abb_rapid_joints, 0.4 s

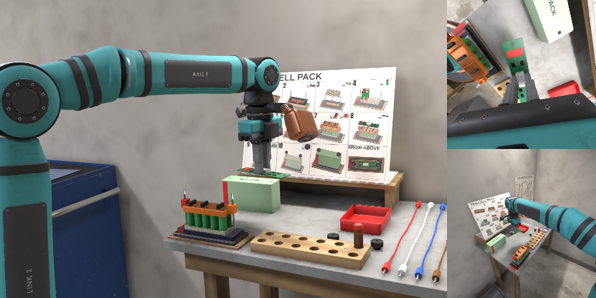R joints -18 0 95 0 85 87, 626 181 152, 0 0 -100, 93 36 0, 15. Base. Camera 140 -806 412, 36 91 -19, 92 -38 -7
MoveAbsJ [-17.8,-0.5,94.9,0.0,85.4,86.8], vmax, fine, tool0;
g_MoveTo 15.0;
Set_base [0.0,0.0,0.0];

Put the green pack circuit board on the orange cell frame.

MoveAbsJ [-21.9,-10.8,104.6,-0.1,86.0,79.1], vmax, fine, tool0;
g_MoveTo 10.0;
Set_base [0.2,-0.1,0.0];
